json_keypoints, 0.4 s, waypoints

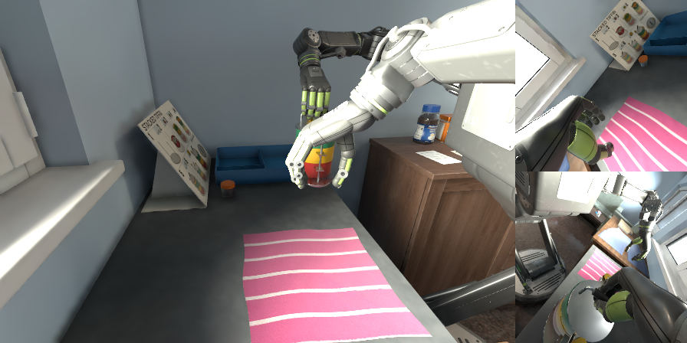R 418 -197 261, -1 0 -100, -30 95 0, 0, tips 16 45 122, 22 53 125, 5 47 122, -12 48 121, -29 55 109. L 422 151 226, -1 0 -100, -100 9 1, 42, tips 15 -18 124, 21 -75 125, 4 -75 125, -13 -75 121, -28 -77 109. Base. Camera 456 565 420, 17 -90 -41, -98 -18 -1
{"right": {"points": [418.9, -197.4, 381.4, 421.2, -206.7, 261.3, 415.2, -187.7, 261.4], "thumb": [16.2, 45.2, 122.3], "index": [21.7, 53.3, 124.8], "middle": [4.9, 46.6, 122.3], "ring": [-11.8, 48.1, 121.2], "little": [-29.0, 54.8, 108.9]}, "left": {"points": [422.7, 150.1, 345.8, 391.3, 153.3, 226.0, 452.7, 147.9, 225.6], "thumb": [15.0, -18.4, 124.4], "index": [20.8, -75.1, 125.3], "middle": [4.1, -75.1, 125.0], "ring": [-12.6, -75.3, 121.2], "little": [-28.0, -77.3, 109.0]}, "base": [0.0, 0.0, 0.000]}

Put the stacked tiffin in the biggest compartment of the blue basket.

{"right": {"points": [486.0, -347.2, 387.9, 488.9, -357.1, 267.9, 482.5, -338.2, 267.9], "thumb": [21.0, 79.5, 100.7], "index": [19.3, 31.3, 114.4], "middle": [5.0, 41.9, 119.5], "ring": [-11.2, 44.0, 119.2], "little": [-27.2, 53.3, 108.1]}, "left": {"points": [422.4, 149.6, 345.8, 390.5, 152.9, 226.0, 453.0, 147.4, 225.6], "thumb": [15.1, -17.8, 124.5], "index": [20.7, -74.9, 125.3], "middle": [4.3, -75.6, 125.0], "little": [-28.0, -77.5, 109.0]}}
